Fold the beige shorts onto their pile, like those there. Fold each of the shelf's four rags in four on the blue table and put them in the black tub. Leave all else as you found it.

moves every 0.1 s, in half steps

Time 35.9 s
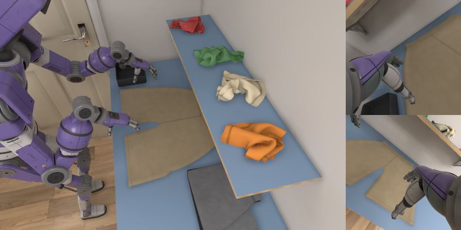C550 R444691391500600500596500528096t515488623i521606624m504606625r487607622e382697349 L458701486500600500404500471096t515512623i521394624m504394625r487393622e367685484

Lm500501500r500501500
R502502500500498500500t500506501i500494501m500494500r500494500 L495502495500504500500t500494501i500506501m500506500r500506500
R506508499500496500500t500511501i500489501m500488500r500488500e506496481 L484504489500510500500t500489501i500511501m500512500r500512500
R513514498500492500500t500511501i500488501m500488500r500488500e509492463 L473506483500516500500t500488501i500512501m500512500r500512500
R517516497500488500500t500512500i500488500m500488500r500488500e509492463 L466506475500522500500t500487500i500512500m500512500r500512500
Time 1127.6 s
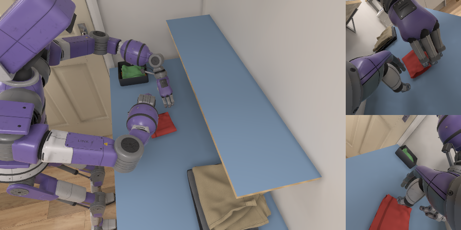C550 R464714440511598515470489595035t515523624i521573625m504574625r487575622e462652339 L486714454507600506468496595041t515481624i521425626m504424625r488424622e409646489

R505474438497502504500 L506496471
R507478438497502504500 L506496471498500502500e511494494
R508482436495502503500 L504498468
R510484437495502503500 L504500470
R510484435497502504500 L502498470500500502500
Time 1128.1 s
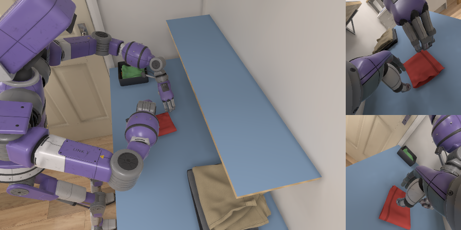C550 R466708422509599512472491596039t515520624i521574625m504574625r487575622e463648322 L487713446505600505467497594042t515481624i521425626m504425625r488424622e412646488

R510486435497502504500 L502498470
R510488435495504503500e494478446 L502498468498500502500
R510488435495504503500 L502500470
R510490437497502504500 L501500472498500502500
R512490437497502504500 L501500472
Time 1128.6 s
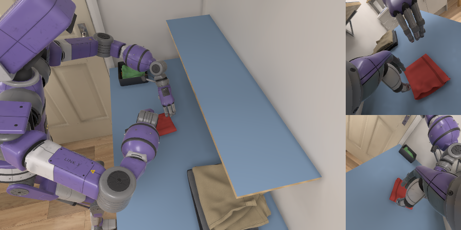C550 R468704404507599509475493597039t515520624i521574625m504574625r487575622e460643306 L487713437504600503467498595042t515481624i521425626m504425625r488424622e414647485

R512490435495502503500 L499500471500500502500
R512490435495502503500 L499500473
R512490433497502504500 L499500473498498502500
R512490433497502504500 L499502471
R512490435495504503500 L497506473500500502500
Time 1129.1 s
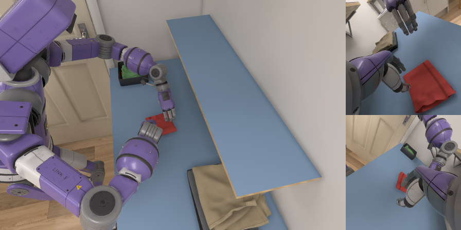C550 R471701386504600506477495597039t515520624i521574625m504574625r487575622e454639292 L487713429502600502466498594042t515481624i521425626m504425625r488424622e416648483

R512490435495504503500e477478459 L497510473500500502500
R512488437497504504500 L495512473
R512490433495504503500 L493514472
R514490434495504503500 L493516474500498502500e508502491
R514490437495504503500 L492516476
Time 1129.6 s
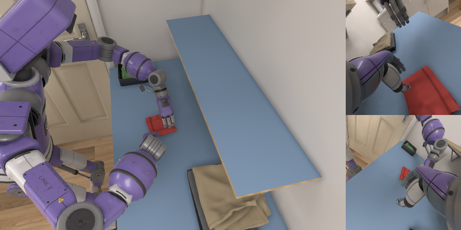C550 R475698368502600503481498598039t515520624i521574625m504574625r487575622e446635281 L485717422501600502466498594042t515481624i521425626m504425625r488424622e418649481

R513492439 L494516477
R513494443498502502500 L492516478500500502500
R510496457498504502500 L495512483
R508496467 L496510487
R503498484498500502500 L497506493
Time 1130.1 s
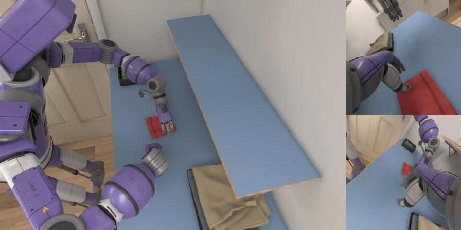C550 R477696354500600501484499599039t515520624i521574625m504574625r487575622e440632274 L484720417500600502466498594042t515481624i521425626m504425625r488424622e419651478

R501500494
hold
hold
L500502500
L500506500
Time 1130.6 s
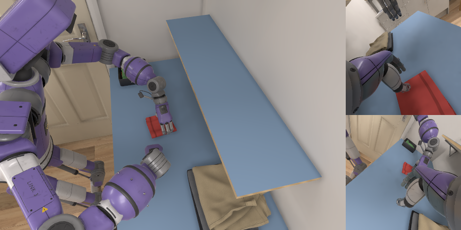C550 R478696353500600500484500599039t515520624i521574625m504574625r487575622e440632274 L484721417500600502466498594042t515481624i521425626m504425625r488424622e419651478

L500512500
L500514500
L500516500
L500518500
L500518500
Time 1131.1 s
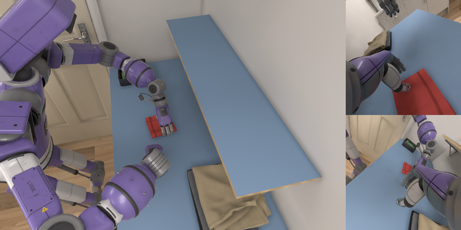C550 R478696353500600500484500599039t515520624i521574625m504574625r487575622e440632274 L484725417500600502466498594042t515481624i521425626m504425625r488424622e419654477

L500516500
L500516500
L500516500
L500518500
L500516500
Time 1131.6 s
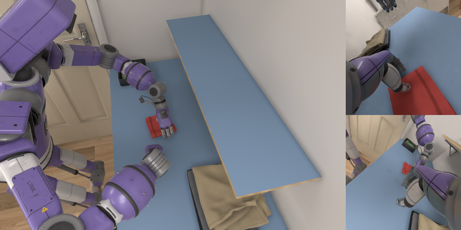C550 R478696353500600500484500599039t515520624i521574625m504574625r487575622e440632274 L484730417499600502466498594042t515481624i521425626m504425625r488424622e419656475

L500512500
L502508500
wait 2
Lt499500500
hold
Lt499497500i500504500m500502500r500503500
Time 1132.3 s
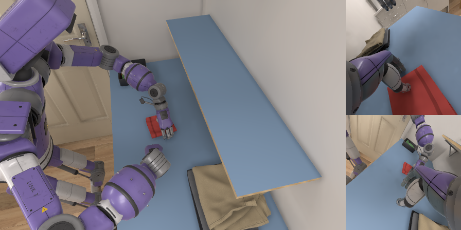C550 R477696353500600500484500599039t515520624i521574625m504574625r487575622e440632274 L484731416500600502466498594042t516482624i521425626m504425625r488424622e419657475

L497506504t499495500i500506500m500505500r500505500
L497506506r500505500
L497506507t500495500i500506500m500505500r500505500
L497506507t500496500i500506500m500505500r500505500
L497506506t500496500i500506500m500505500r500505500
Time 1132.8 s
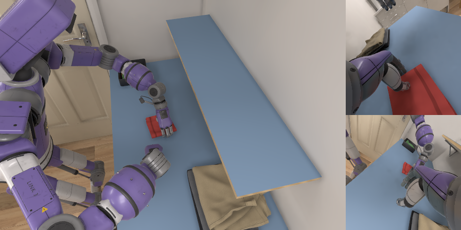C550 R477696353500600500484500599039t515520624i521574625m504574625r487575622e440632274 L483731418500600502466498594028t516476624i521434626m504432625r488432622e419657475

L497506506t499496500i500506500m500505500r500505500
L497506507t499496500i500506500m500505500r500505500
L497506507t499496500i500507499m500505500r500505500
L497506507t499496500i500507499m500505500r500505500
L497506507t499496500i500506500m500505500r500505500
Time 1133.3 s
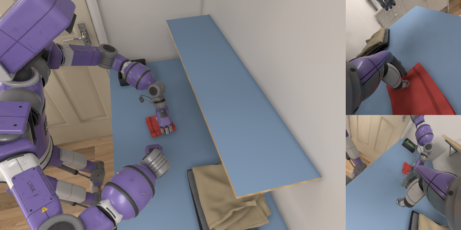C550 R477696353500600500484500599039t515520624i521574625m504574625r487575622e440632274 L483731419500600502466498594014t516471624i521443625m504440625r488440622e418657476

L497506507t499496500i500505500m500505500r500505500
L497506507t499496500i500506500m500505500r500505500
L497506507t500496500i500507499m500505500r500505500
L497506507t500496500i500507498m500505500r500505500
Lt500495500i500506498m500506500r500505500
